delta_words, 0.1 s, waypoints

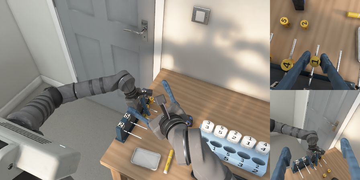R 25 579 490, -34 32 88, 80 -39 45, 124. L 21 987 712, 39 91 -16, -39 1 -92, 24. Camera 1822, -3 74 67, 100 3 0

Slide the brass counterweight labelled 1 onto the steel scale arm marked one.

L left 19 away 10 tipnear 1 close 24
